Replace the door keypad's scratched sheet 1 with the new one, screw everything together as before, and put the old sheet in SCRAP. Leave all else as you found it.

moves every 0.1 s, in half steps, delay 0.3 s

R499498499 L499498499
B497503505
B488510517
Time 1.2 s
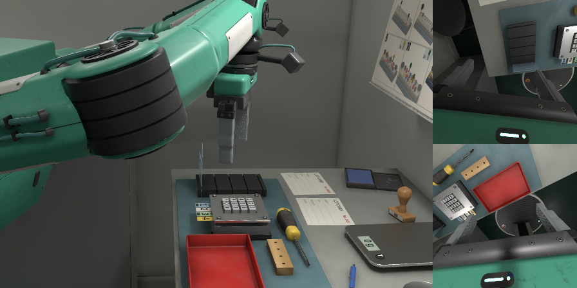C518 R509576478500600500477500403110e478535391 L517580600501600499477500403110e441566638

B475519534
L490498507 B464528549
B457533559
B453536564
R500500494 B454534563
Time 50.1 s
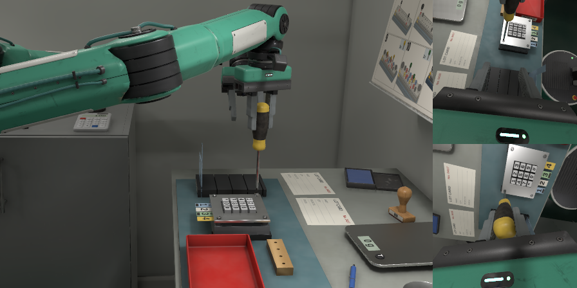C518 R525587548500600499415500447029e473542472 L521592584507571430400500490052e433581650

R496490499503428500500
R496484499503480500500
R496482499501544499500e496488507
R498492496500594500500e496488510
R499496499500616500500
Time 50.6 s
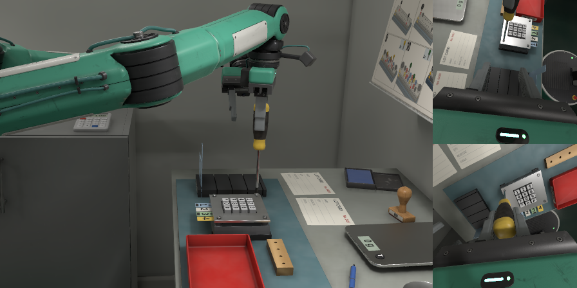C518 R525585549500600500484500401029e473543472 L521592584507571430400500490052e433581650

R499498499500620500500
R497496497500622497500
R497498497500622497500
R497498497501622499500
R497498497500622500500
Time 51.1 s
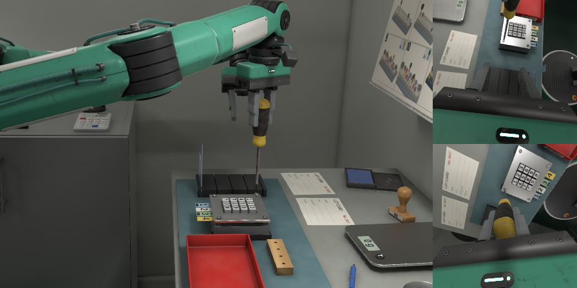C518 R525585549500600500409500458029e472540472 L521592584507571430400500490052e433581650

R498496496500622500500
R497496497499622499500
R497496497500622497500
R499498499500622497500
R498498496500622500500
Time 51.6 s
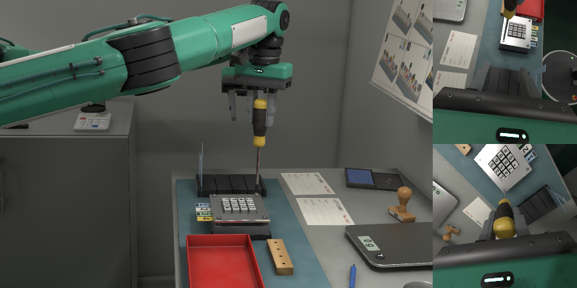C518 R525585548500600500421500562029e472538472 L521592584507571430400500490052e433581650

R497498497500622500500e493490510
R497498497500622500500
R496496499500620497500
R497498497500622497500
R497498497500622500500
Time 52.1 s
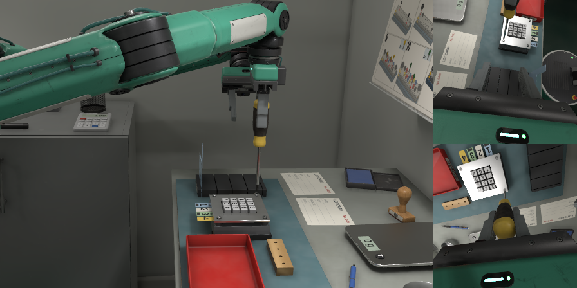C518 R525585548500600500509500600029e471536472 L521592584507571430400500490052e433581650

R499498499500622500500
R499496499500622500500
R497496497501622499500
R498498496500614497500
R496506496500572500500
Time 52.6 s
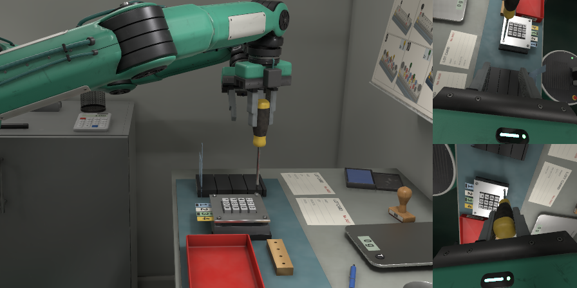C518 R525585549500600499596500527029e470532474 L521592584507571430400500490052e433581650

R497514497500528500500
R497512497
hold
hold
R499500499501452501500
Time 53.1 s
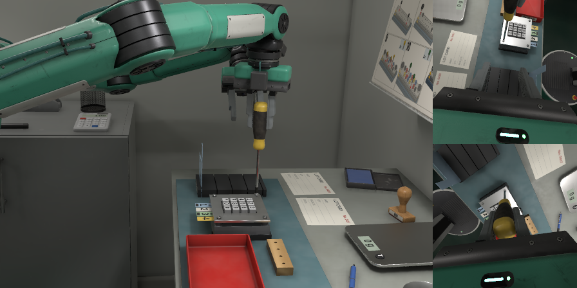C518 R525587548500600499596499473029e469531474 L521592584507571430400500490052e433581650

R499500499501404501500
R497500497501380501500
R497500497501378501500
R497500497501378501500
R499500499500380500500e503514506
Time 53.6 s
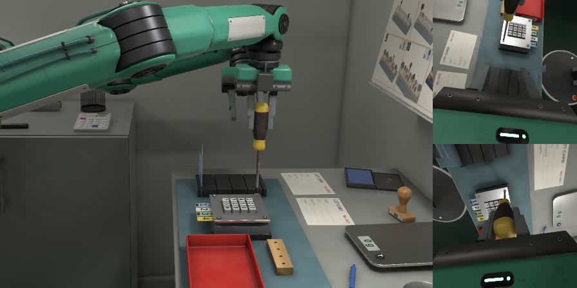C518 R525587548500600499596500527029e470533473 L521592584507571430400500490052e433581650

R499500499500380500500
R499500499500378500500
R499500499501378501500
R499500499501380501500
R497500497503380500500
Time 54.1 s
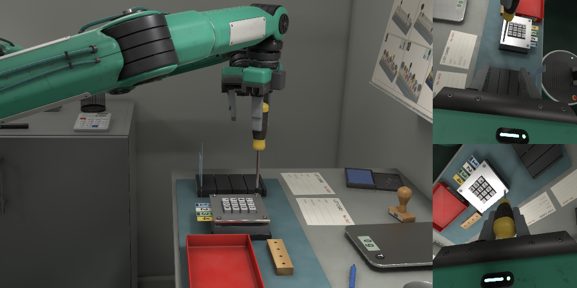C518 R525587548500600499531501595029e471535473 L521592584507571430400500490052e433581650

R497500497503380500500
R497500497501380501500
R499500499501380501500
R499500499501378501500
R499500499501378501500
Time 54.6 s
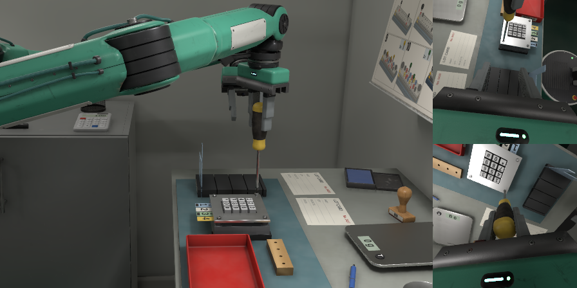C518 R525587548500600500423500564029e472539472 L521592584507571430400500490052e433581650

R496500499501380501500
R496500499503380500500
R497500497501380501500
R499500499501388501500
R499500499501428501500
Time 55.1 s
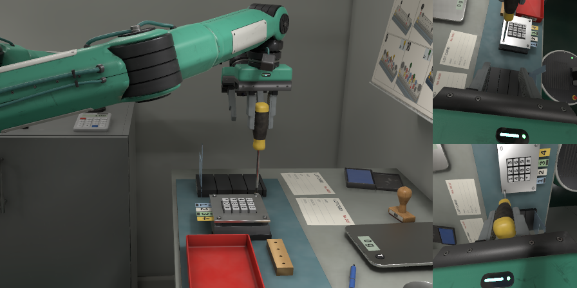C518 R525587548501600499408500461029e473542472 L521592584507571430400500490052e433581650

R499500499501470501500
hold
hold
R496488499
R496478499501510499500
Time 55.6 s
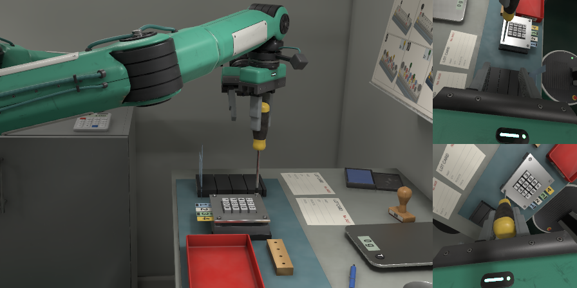C518 R526587548500600499442499419029e473543472 L521592584507571430400500490052e433581650

R494478497501548499500e496484504
R493488496500590500500e494486503
R489494495500612500500
R484496496501616499500
R480496495501618499500
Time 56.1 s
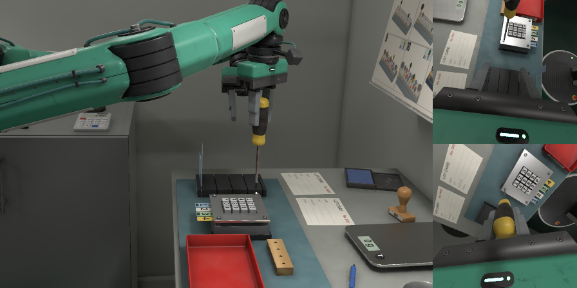C518 R525584548500600500419500442029e472540472 L521592584507571430400500490052e433581650

R474494495500618500500
R470492494500616500500
R469494495499616499500
R467496494499618499500
R464496494500618500500
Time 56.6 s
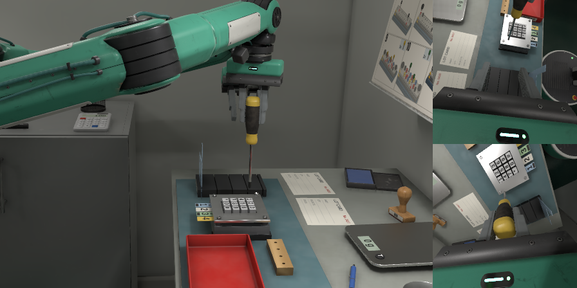C518 R520583548500600500409500542029e472536467 L521592584507571430400500490052e433581650

R464496491500618500500e493474485
R466498492500618500500
R467498494500616500500
R467500494500616500500
R470502494500618500500
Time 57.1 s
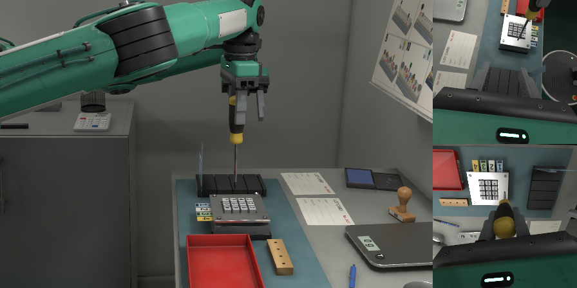C518 R511583547500600500493500600029e471529463 L521592584507571430400500490052e433581650

R473502494499618499500
R477500495499618499500
R480500495500618500500e483466506
R487500496500618500500e483468509
R491498497500608500500
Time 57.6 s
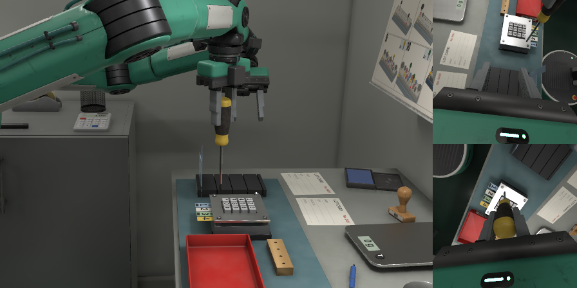C518 R505584546500600499577500564029e468524460 L521592584507571430400500490052e433581650

R494496497500570500500
hold
hold
hold
R500508503501500499500
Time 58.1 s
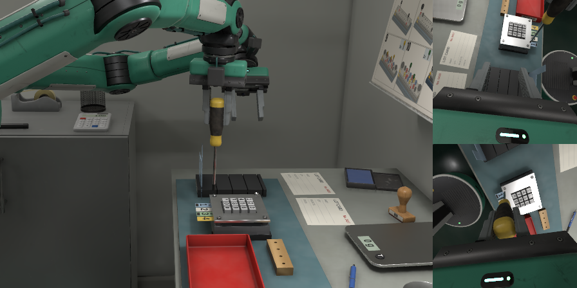C518 R502584545500600500599500485029e464516461 L521592584507571430400500490052e433581650

R500516506
R499520504
R497514500500492500500
R497508497500452500500
R497504497501406501500
R497504497501382501500
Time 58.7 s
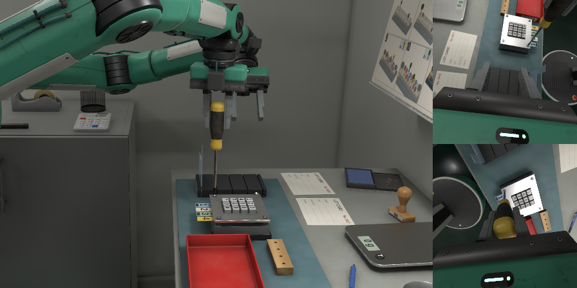C518 R503587547500600500599500485029e465518462 L521592584507571430400500490052e433581650

R497504497501378501500
R497504497501376501500
R499504499500376500500
R499504499500376500500
R500504497501378501500
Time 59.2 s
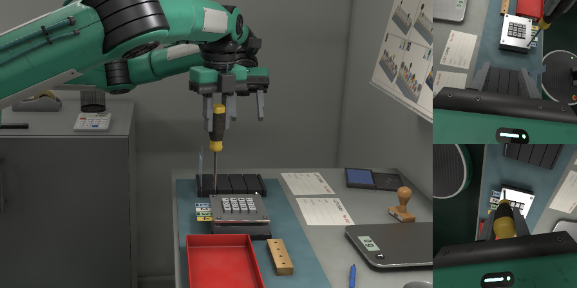C518 R502587547500600500575500566029e469525460 L521592584507571430400500490052e433581650

R500504497501378501500
R500504497501376501500
R500504497503376500500e508524500
R500504497503376500500
R500504497501378499500
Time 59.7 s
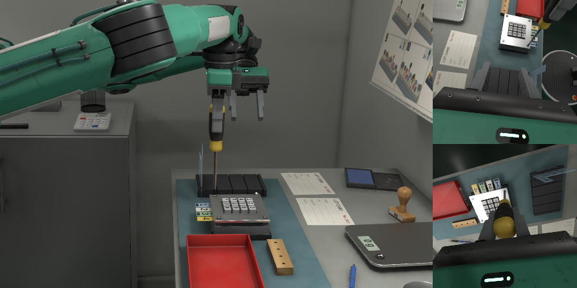C518 R502587547499600499486501599029e471531459 L521592584507571430400500490052e433581650

R500504497501378499500
R500504497503376500500
R500504497503376500500
R500504500503376500500
R500504500503378500500
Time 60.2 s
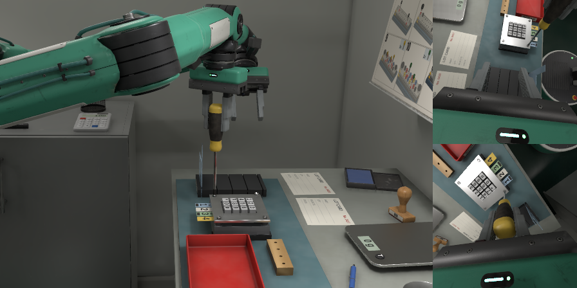C518 R502587546500600498402500521029e473537459 L521592584507571430400500490052e433581650

R500504500503378500500
R499504499503376500500
R499504499503376500500e504516498
R500504500501384501500
R500504500501426501500
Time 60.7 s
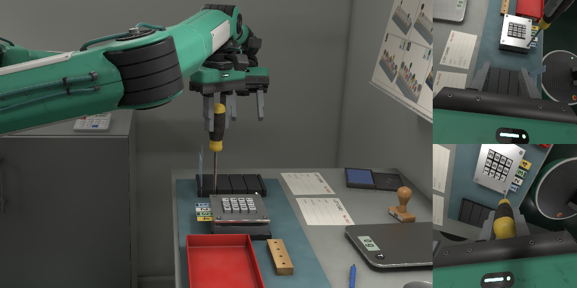C518 R503587546501600498429499430029e474541459 L521592584507571430400500490052e433581650

R499504499503470500500
hold
R499504499
R500502500
R500494500
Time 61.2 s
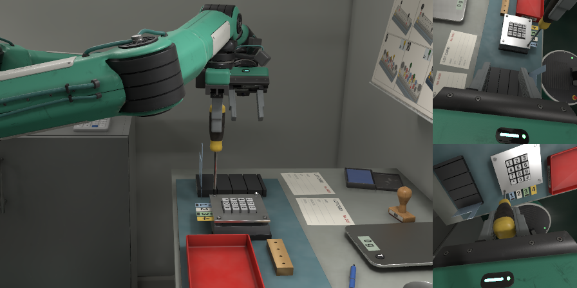C518 R503587546501600499498499400029e475543458 L521592584507571430400500490052e433581650

R500486500503508500500
R499486499501548499500
R497492497501594499500
R497496497500616500500
R497496497500622500500
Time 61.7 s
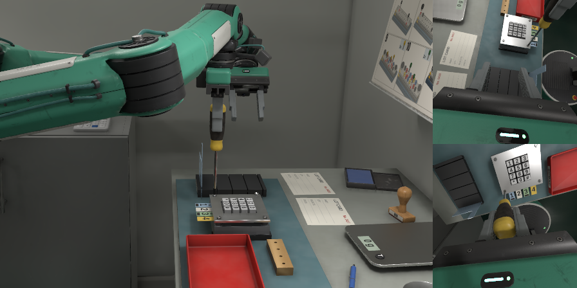C518 R503586546501600499496499400029e475543459 L521592584507571430400500490052e433581650

R497496497500622500500e496482504
R497498497500622497500
R499498499500622497500
R499498499500622500500
R499498499500622500500
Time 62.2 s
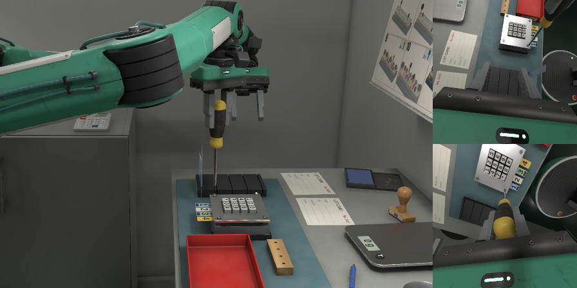C518 R503586546500600499410500457029e474538458 L521592584507571430400500490052e433581650

R497498497500620500500
R497496497500620497500e493478504
R497496497500622497500
R497498497499622499500
R498498496500622500500
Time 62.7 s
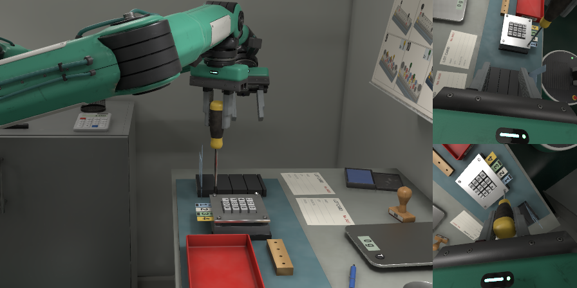C518 R503586547500600499414500552029e473535459 L521592584507571430400500490052e433581650

R500496497501622499500
R499496499501622499500e489474509
R497496497500622500500
R497496497500622500500
R499498499499622499500
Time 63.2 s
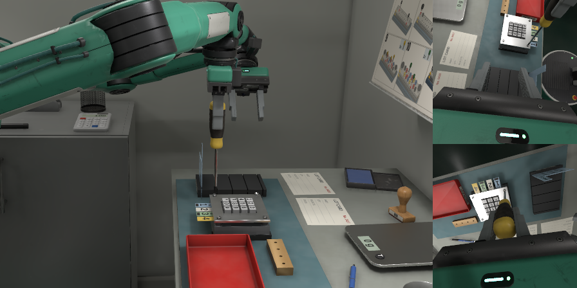C518 R503586546500600500507500600029e471528459 L521592584507571430400500490052e433581650

R499498499499622499500
R497498497500622500500
R498498496500614500500
R498506496500572500500
R499512499500528500500
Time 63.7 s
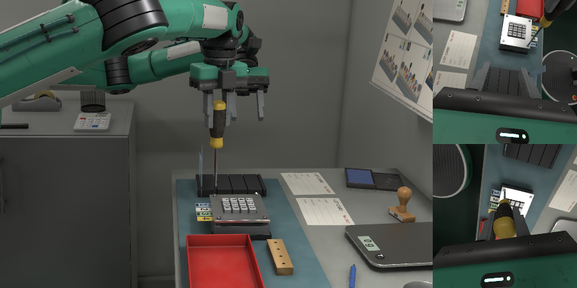C518 R503586547500600500592500538029e467521461 L521592584507571430400500490052e433581650

R497512500
R497504497
hold
hold
R497502497500450500500
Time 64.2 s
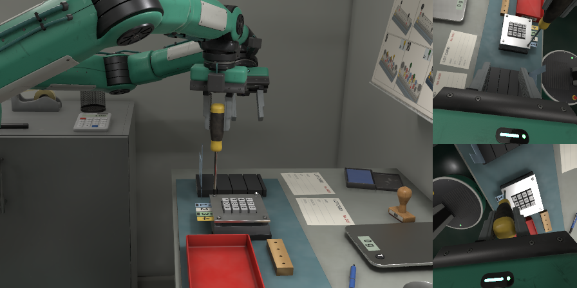C518 R503587547500600500599500485029e465518462 L521592584507571430400500490052e433581650

R497502497500402500500
R499502499500378500500
R499502499501376501500e515532495
R498502496501376501500
R497502497501376501500
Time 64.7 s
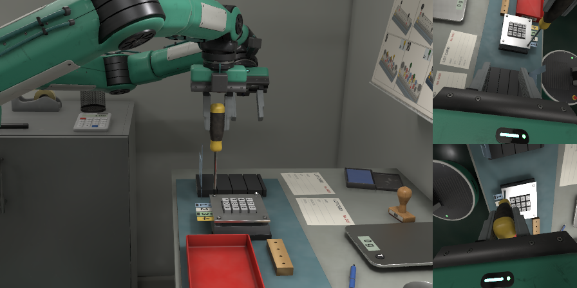C518 R502587547500600500596500528029e468522461 L521592584507571430400500490052e433581650

R497502497500376500500
R500502497500376500500
R500502497501376501500
R500502497501376501500
R500502497503376500500
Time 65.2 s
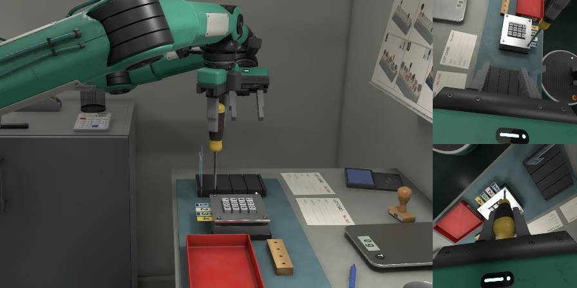C518 R502587547500600499518501598029e471529459 L521592584507571430400500490052e433581650

R500502497503376500500
R500502497503376500500
R499502499503376500500e506518500
R499502499503376500500
R499502499503376500500
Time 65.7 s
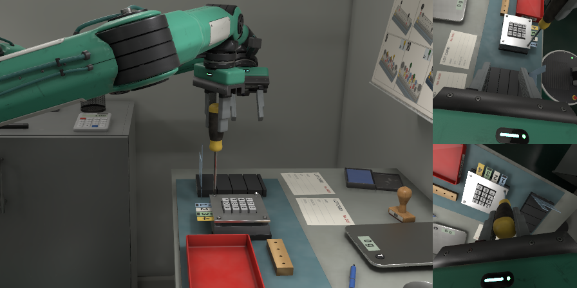C518 R502587546499600499428500569029e473534459 L521592584507571430400500490052e433581650

R500502497501376501500
R500502497501376501500
R499502499501376501500
R499502499501376501500
R499502499501376501500
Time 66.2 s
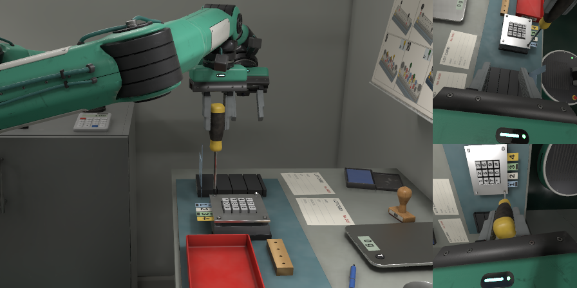C518 R503587546500600498410500456029e474539459 L521592584507571430400500490052e433581650

R499500499501384501500
R499492499501424501500
R499484499503478500500
R499484499501544499500
R498490496500592500500e496484504
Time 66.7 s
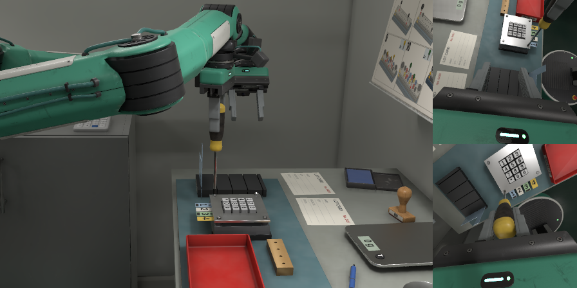C518 R503587546501600499485499401029e475543459 L521592584507571430400500490052e433581650

R497496497500616500500e496482504
R499498499501622499500
R497498497500622497500
R498498496499622499500
R499496499500620500500
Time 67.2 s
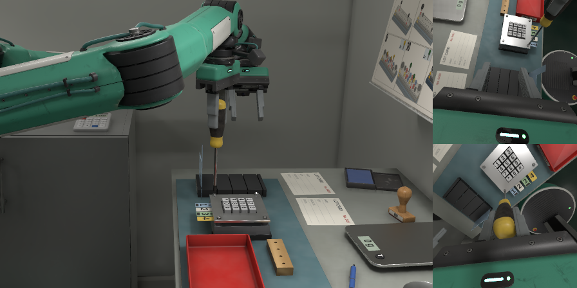C518 R503585546500600499437500422029e474539458 L521592584507571430400500490052e433581650

R499498499501622499500
R497498497501622499500e494480503
R497498497500622500500
R497496497499622499500
R497498497499622499500
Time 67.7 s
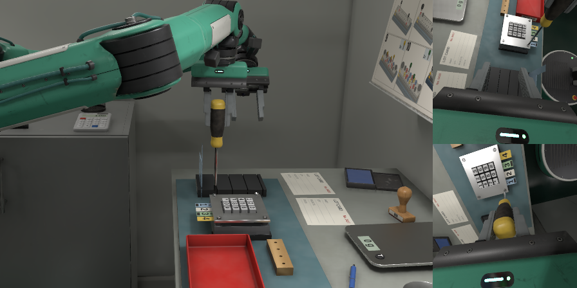C518 R503585546500600499401500510029e473536459 L521592584507571430400500490052e433581650

R499498499500622497500
R499498499501622499500
R497496497500622500500
R498496496500622500500e489474509
R499498499499622499500
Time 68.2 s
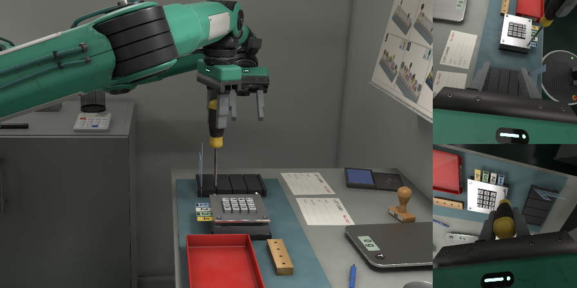C518 R503585546500600500475500597029e471529459 L521592584507571430400500490052e433581650

R499498499499620499500
R499498499500620500500
R497496497501622499500
R497496497500622497500
R497498497499614499500
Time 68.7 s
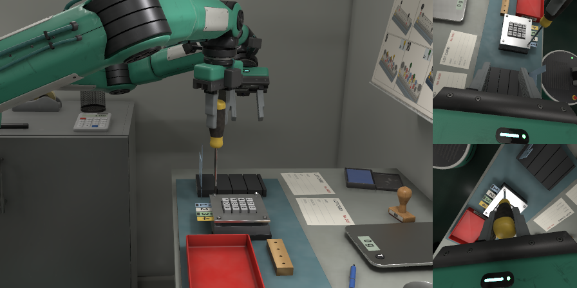C518 R503585547500600500575500567029e468522461 L521592584507571430400500490052e433581650

R499506499500574500500
R499514499
R497512497
R498504496500500500500
hold
